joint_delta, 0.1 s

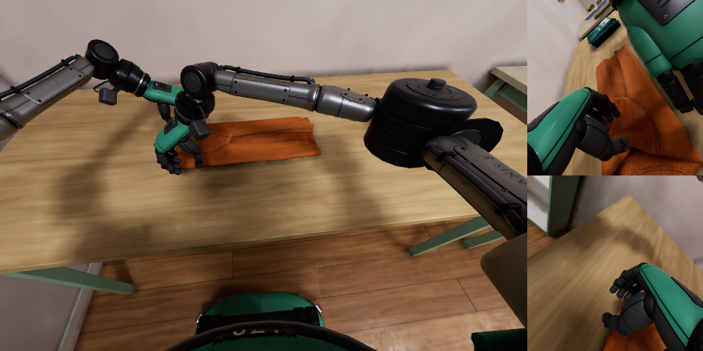R joints 89 6 -87 75 98 -62 -34, 459 160 80, 1 -8 -100, -15 98 -8, 35, tips 15 22 124, 21 72 125, 4 72 125, -13 72 122, -27 74 110. L joints 81 41 -71 64 113 -71 -67, 604 180 84, 1 -10 -100, -15 98 -10, 35, tips 15 -22 124, 21 -72 125, 4 -72 125, -13 -72 122, -27 -74 109. Torso joints 221. Base. Camera 145 -5 461, 58 -5 -81, -7 -100 1

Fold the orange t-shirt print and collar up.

R500502500503500500500500t500500500i500500500m500500500r500500500l500499500 L501499499502499501502499t500500500i500499500m500500500r500501500 B527547477
